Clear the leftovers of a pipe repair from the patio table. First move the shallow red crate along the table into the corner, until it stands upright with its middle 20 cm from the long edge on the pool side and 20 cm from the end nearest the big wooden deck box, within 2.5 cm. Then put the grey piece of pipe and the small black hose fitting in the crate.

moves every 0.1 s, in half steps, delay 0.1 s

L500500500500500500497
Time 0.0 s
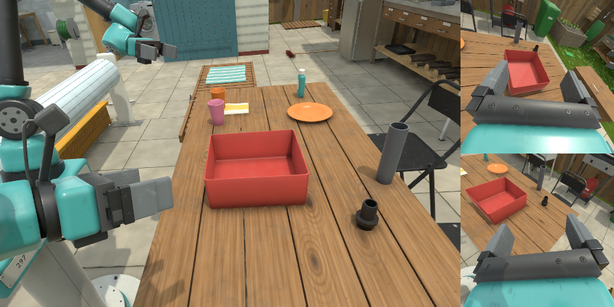C534 R468555321574529561567467434094 L445545471588516456460478411094

L502504499499502504500
L505512497498508510496
L509520496499510514500
L514526495500510518496
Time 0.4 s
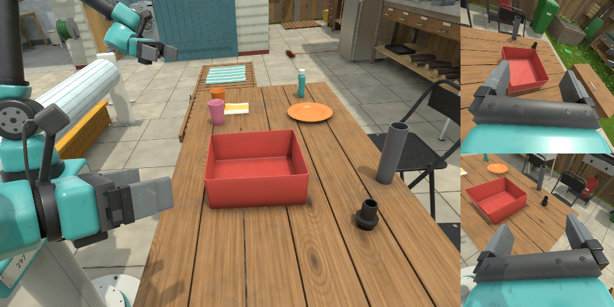C534 R468555322574529561567467434094 L446548470585521452457475413090

L516530493503510523500
L518538492506512528496
L520544492509508531500
L524548493513502532495
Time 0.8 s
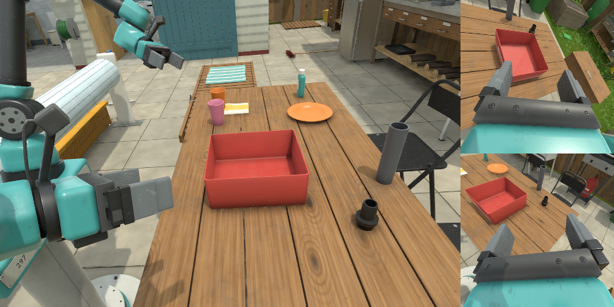C534 R468555322574529561567466434094 L450554469576537447456469416082

L528552494515498530500
L530556495518492529494
L532554495521488523500
L532552495523486518496
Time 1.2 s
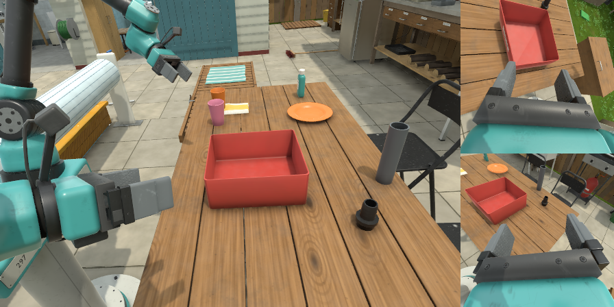C534 R468555321574529560567466434094 L457567468567561457467472410071

L531552497520484509500
L531552497518482504495
L531552497516484500500
L532550495516484493495
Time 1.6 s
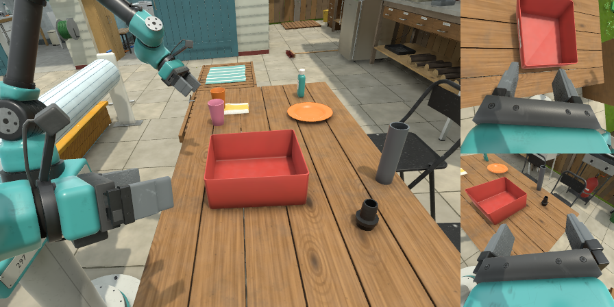C534 R468555321574529560567466434094 L464578467568568473479484404062

L533550498513484489500
L532548495510486486497
L534544496508488483500
L533544498506488483500
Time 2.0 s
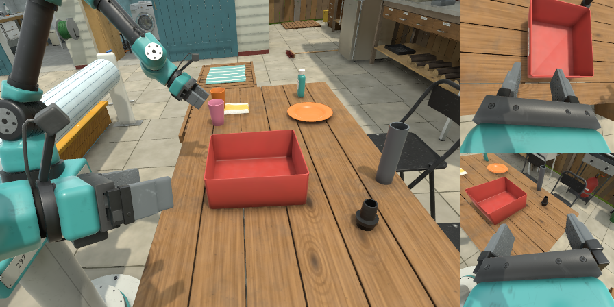C534 R468555322574529561567466434094 L472588466577563486488493401054

L530538497506488483500
L526532496504490482496
L523524499503492486500
L518520500505494489500
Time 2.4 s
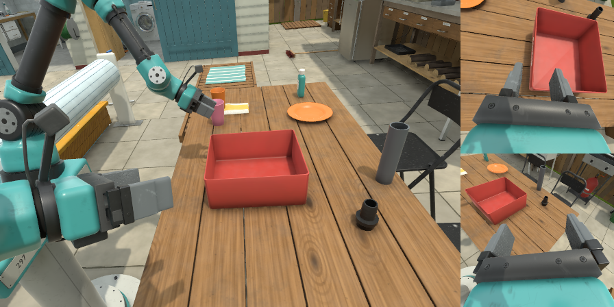C534 R468555322574529561567466434094 L478596465584554494495497400050

L515514499504494491500
L512512501502496492500
L510508502501498494500
L504502501
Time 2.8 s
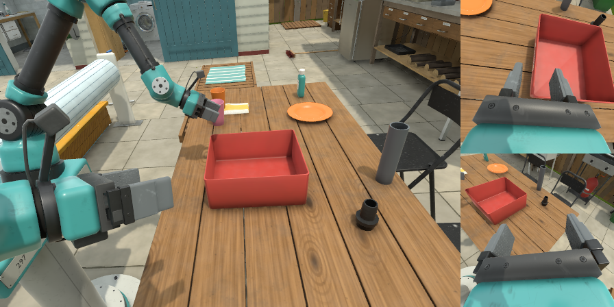C534 R468555322574529561567466434094 L481598465587549497497499400050

hold
hold
L500502500
L504512499
L507528497500498500500
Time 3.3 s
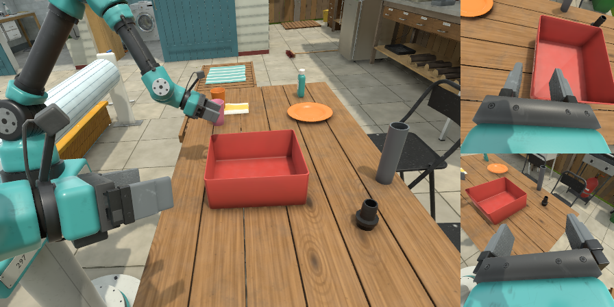C534 R468555321574529561567466434094 L481599465587548498498500400050

L512544495
L516554493
L514560493
L509552496
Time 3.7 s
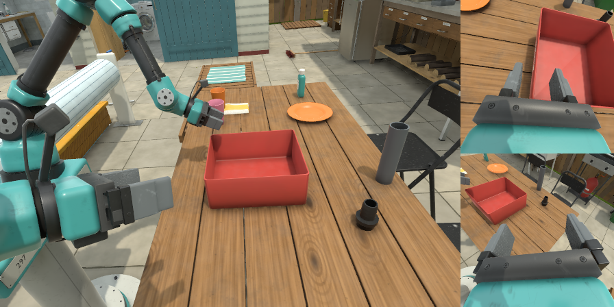C534 R468555321574529561567467434094 L484607464587548499498500400050

L504540499
L502526499
L502514500
hold
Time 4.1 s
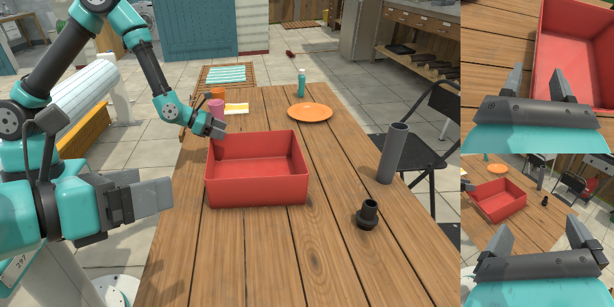C534 R468555322574529561567466434094 L485616463587548498498500400050

L500500500
L499498498502500500460
L500500500502500500460
L500500500500500500460
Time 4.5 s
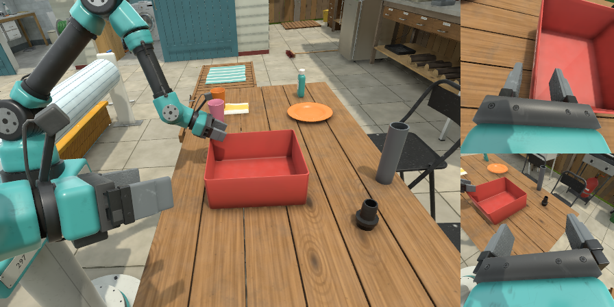C534 R468555321574529561567467434094 L485617463587549499498500400049

L500500500498500500461
hold
hold
hold
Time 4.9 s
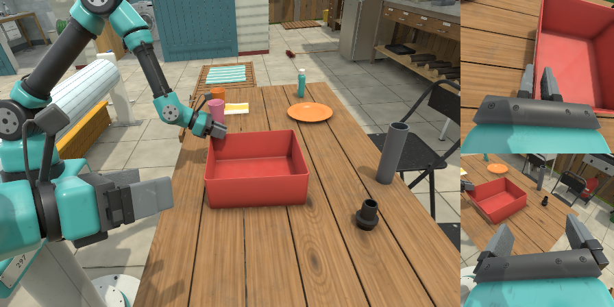C534 R468555322574529561567467434094 L485617463587548498498500400012

hold
L500500500
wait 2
L502500484
L502500466
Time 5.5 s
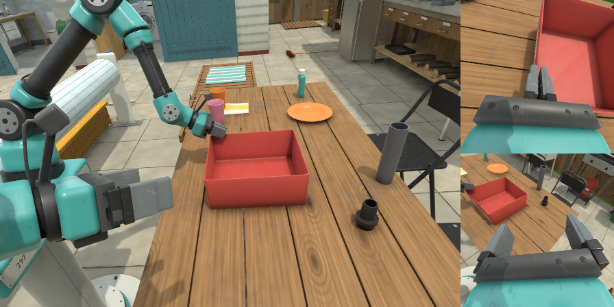C534 R468555321574529561567467434094 L485617464587548499499500400004

L504502441502502500500
L503502425
L504502413500504502500
L506502405500506502500
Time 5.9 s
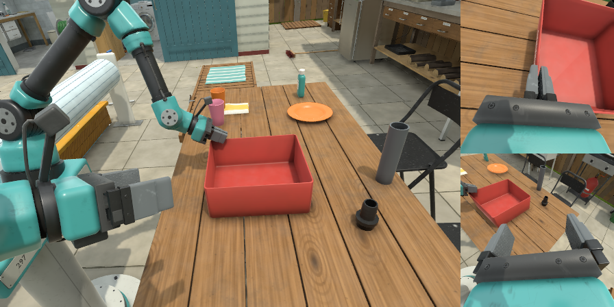C534 R468555321574529561567466434094 L486617452588548499499500400004

L508502403
L508502405502504500500
L509500408502504500500
L512500404500506500500
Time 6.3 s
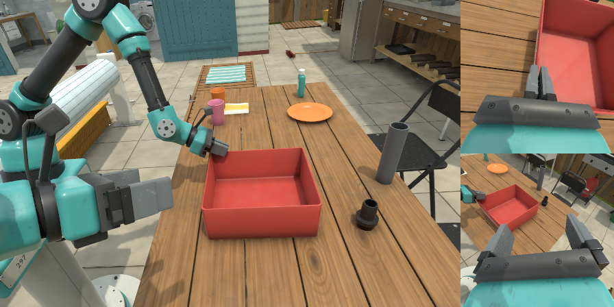C534 R468555322574529561567466434094 L487617432587549497497500400004

L514500405
L516500407
L517500410502504500500
L522500409
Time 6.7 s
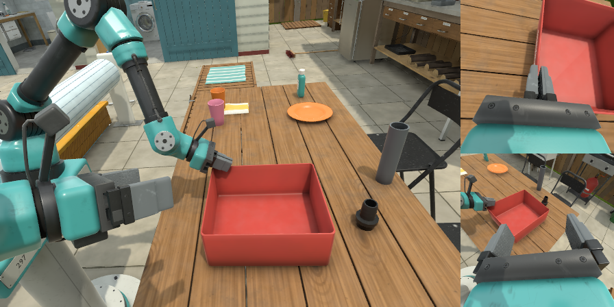C534 R468555322574529561567466434094 L491617409587549495495499400004

L527500410502504499500
L533500413502504499500
L540502417500504500500
L545502420500504500500
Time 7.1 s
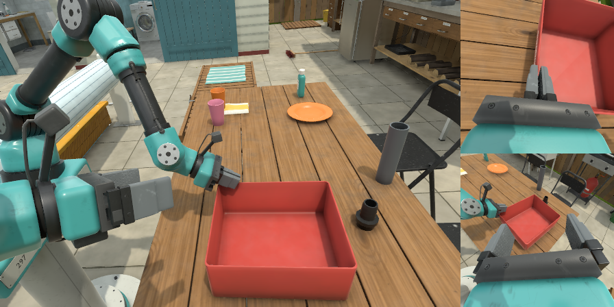C534 R468555322574529561567466434094 L497617390587549493492500400004

L555502425502504500500
L564500431
L571500443502502499500
L577500450502502499500
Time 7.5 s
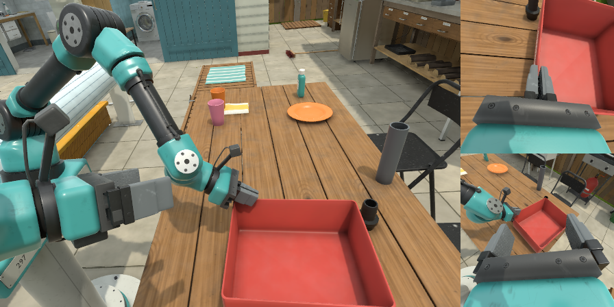C534 R468555321574529560567466434094 L510617374587549491490500401004

L583500460500502498500
L589502470500502500500
L590502482
L593502489502500499500
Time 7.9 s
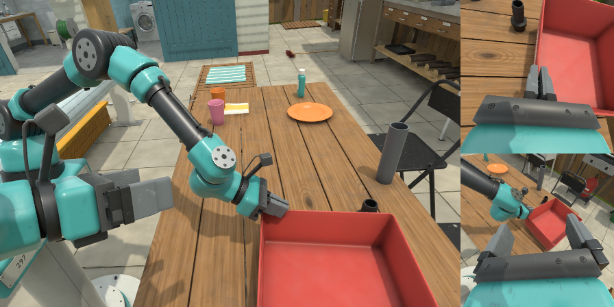C534 R468554321574529560567466434094 L528617365586550489487499401004

L593502497502500499500
L592502503
L586502508
L576502508500500498500
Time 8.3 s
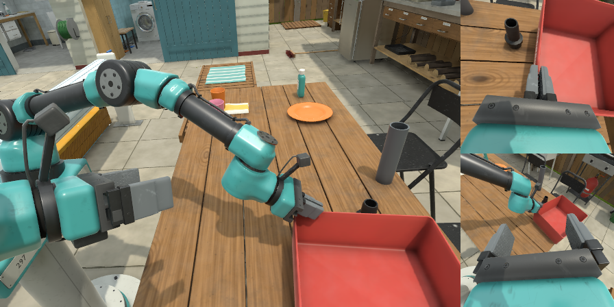C534 R468555322574529560567466434094 L545617364586549488486500401004

L562502508
L545500509
L525500506
hold
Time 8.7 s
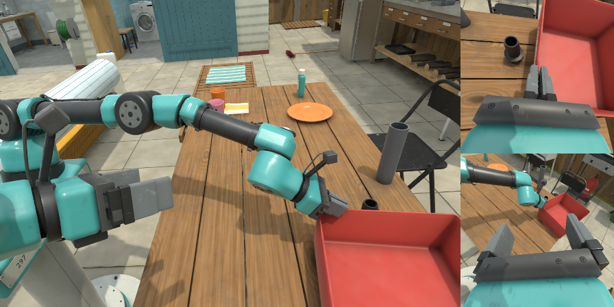C534 R468555321574529561567466434094 L557617365586549487486500401004

hold
hold
hold
L505500514
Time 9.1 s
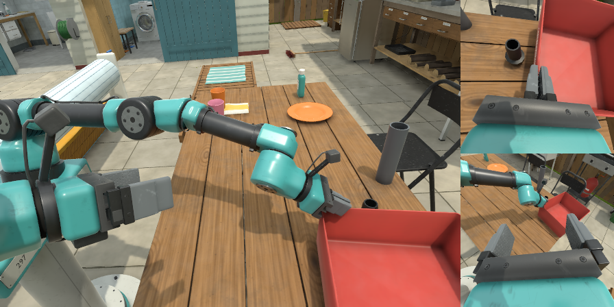C534 R468555321574529561567467434094 L559617366586549488486500401004

L508500527
L511500540500496500500
L514500546500494500500
L516500555500492498500
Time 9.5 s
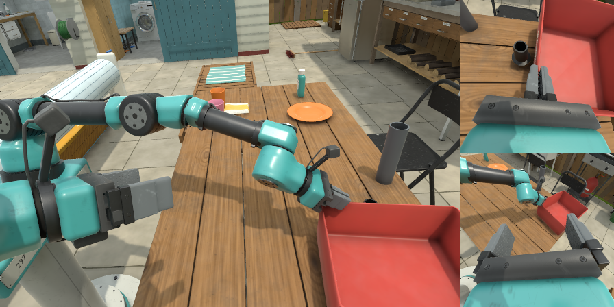C534 R468555321574529561567467434094 L561617373586549489488499401004

L517500559502488499500
L518500564502486499500
L519500566502484499500
L517500566502484499500
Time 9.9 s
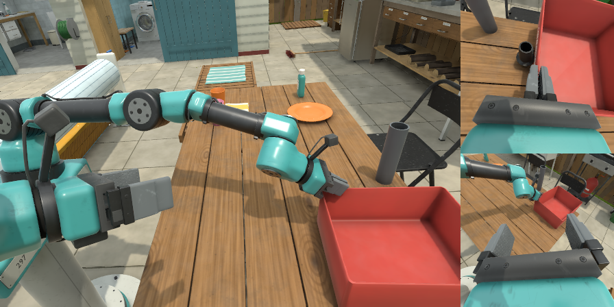C534 R468555322574529561567467434094 L563617385587549496495500400004

L515500567502486499500
L512500571500486498500
L509500568502484500500
L508500563502484500500
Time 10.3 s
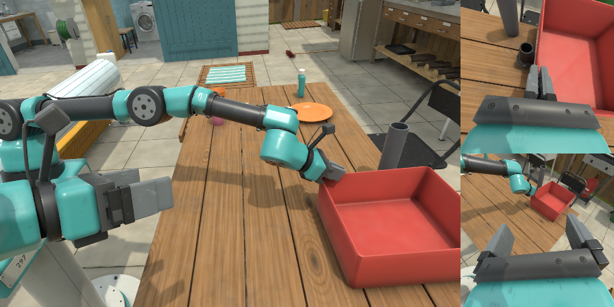C534 R468555322574529561567467434094 L566617399587549505506499400004

L504500561502484499500
L501500548502484499500
L501500531502488499500
L499500529502486499500
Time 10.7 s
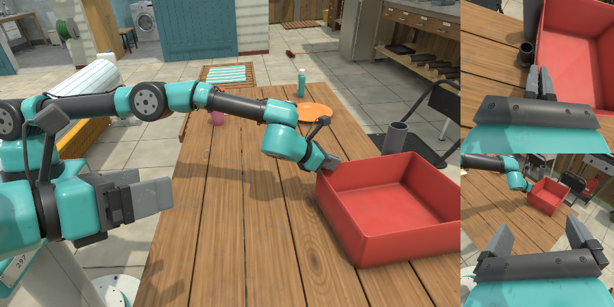C534 R468555321574529561567467434094 L567617410586549513516499401004

L499500531502482499500
L499500531502480499500
L497500530502480499500
L495500532502480499500
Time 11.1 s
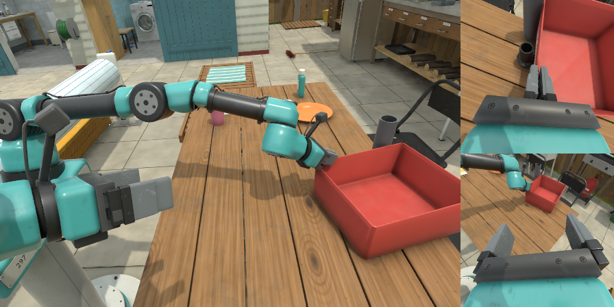C534 R468555322574529561567467434094 L566617418584549525529499404004

L495500530502482500500
L496500526502484500500
L496500518502488500500
L497500512
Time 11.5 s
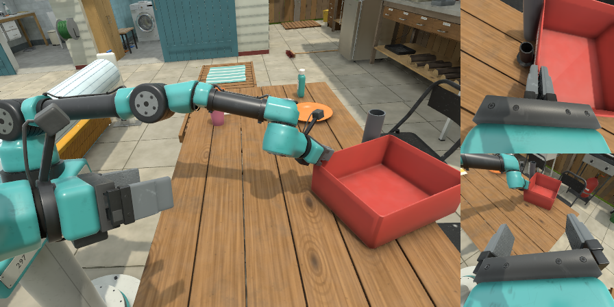C534 R468555321574529561567467434094 L565617422581549533538499407004

L499500504502496499500
hold
hold
L502500500
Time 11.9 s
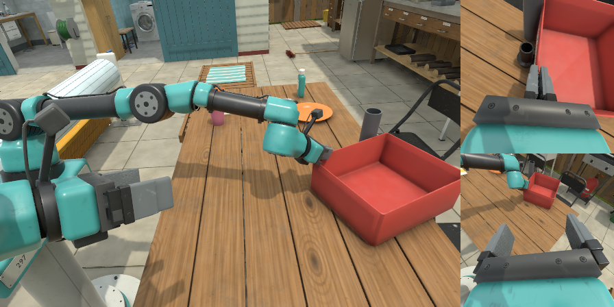C534 R468555322574529561567467434094 L565617423580549534540500408004

L501500502
L498500510502494499500
L493500519502488499500
L491500531502484500500
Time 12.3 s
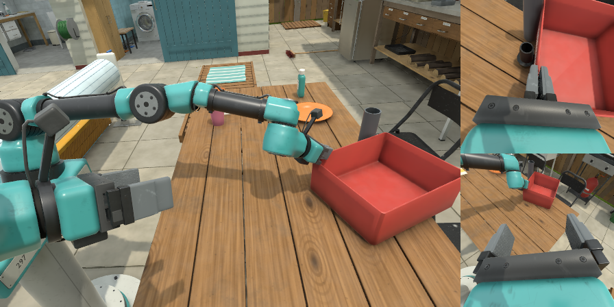C534 R468555321574529561567467434094 L564617425579549537543500410004

L489500537502480500500
L487500538502478499500
L484500533502478499500
L483500535502478500500
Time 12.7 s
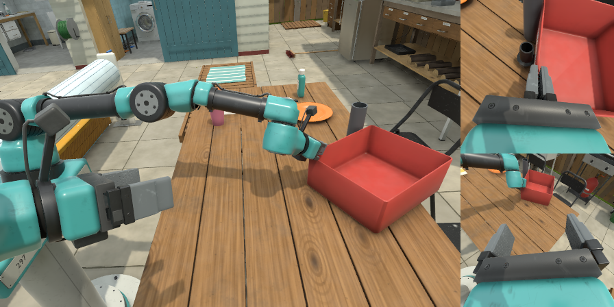C534 R468555322574529561567466434094 L561617432573549548555499417004

L484500535504478501500
L482498533504478501500
L480498532502480500500
L478498534502478500500
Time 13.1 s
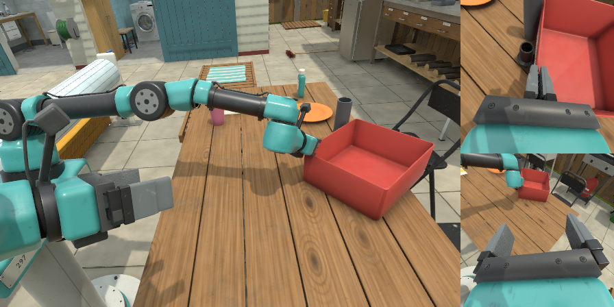C534 R468555321574529561567467434094 L558617440565549558567500425004

L473500535502478500500
L467498537502478500500
L461498542502478500500
L458498539502480500500
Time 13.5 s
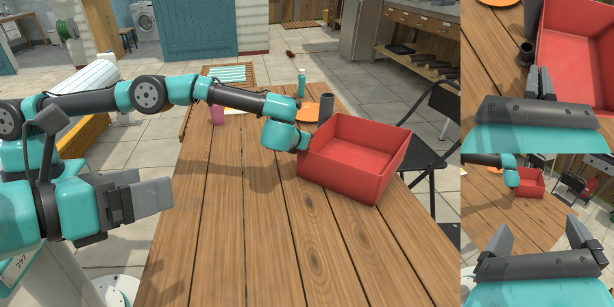C534 R468555321574529561567467434094 L551617448556549567577499437004

L456498539502482500500
L459498534502484500500
L467500525501484502500
L489500502501488502500
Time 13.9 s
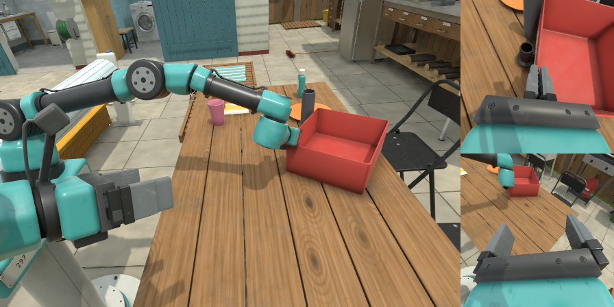C534 R468555321574529561567467434094 L543617455548549573584500446004

L510500482
L517500471
L516502475
L512500484
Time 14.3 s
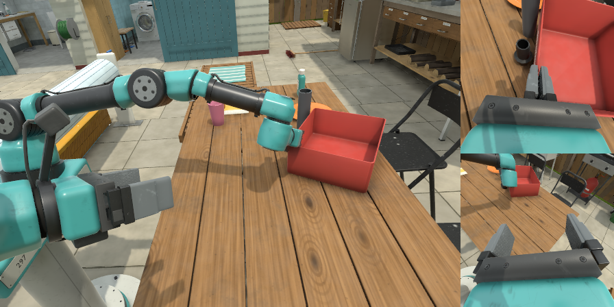C534 R468555322574529561567467434094 L545617450544548575586500449004

hold
hold
L500500500
L499500498
L495500486500504500500
